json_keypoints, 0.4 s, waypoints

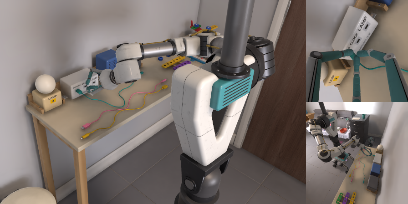R 663 -35 74, 79 8 -61, -61 -6 -79, 6, tips 0 -17 199, 6 2 199, -5 2 199. Base. Camera -318 578 831, 56 -59 -58, -68 -73 8
{"arm": {"points": [568.3, -45.3, 147.4, 670.9, -34.4, 84.6, 655.1, -36.0, 64.0], "thumb": [0.0, -16.6, 198.5], "index": [5.8, 2.4, 198.6], "middle": [-5.0, 1.8, 198.5]}, "base": [0.0, 0.0, 0.000]}

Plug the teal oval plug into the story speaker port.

{"arm": {"points": [601.9, -154.8, 170.2, 689.1, -191.6, 94.4, 666.1, -181.6, 70.9], "thumb": [0.0, -14.1, 199.6], "index": [12.1, 6.6, 199.2], "middle": [-11.8, 6.6, 199.2]}, "base": [-0.1, 0.0, 0.000]}
